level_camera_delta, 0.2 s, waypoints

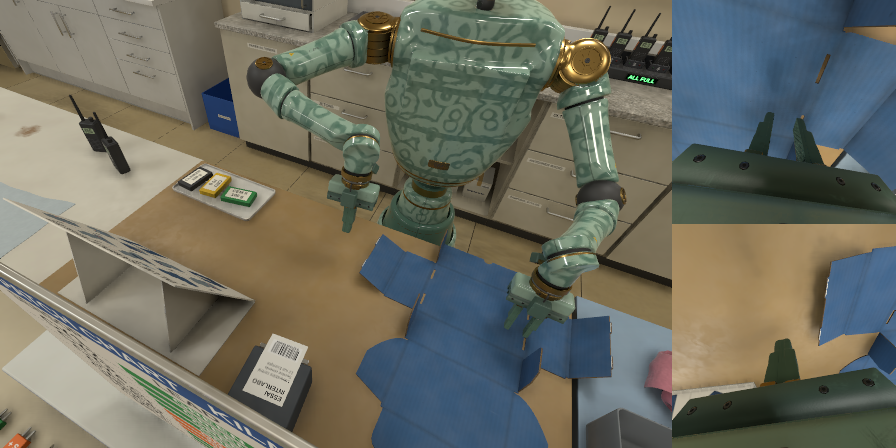R 52 613 588, -9 97 -22, 94 1 -34, 0. L 426 685 365, -11 98 -17, 88 2 -47, 29. Base. Camera 717, 3 72 70, 100 -4 0

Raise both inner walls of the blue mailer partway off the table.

R500500500 L513500457486500507500 B500500500
